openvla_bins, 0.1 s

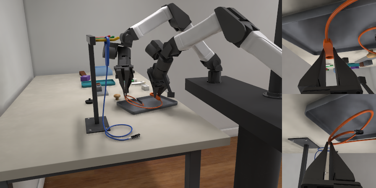R -68 -2 1036, 2 90 -44, 100 -5 -5, 4. L 71 6 1077, -21 58 78, -93 12 -34, 16. Camera 331, -3 -96 -26

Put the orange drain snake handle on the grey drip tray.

128 131 129 128 128 128 6 127 132 130 127 128 128 45
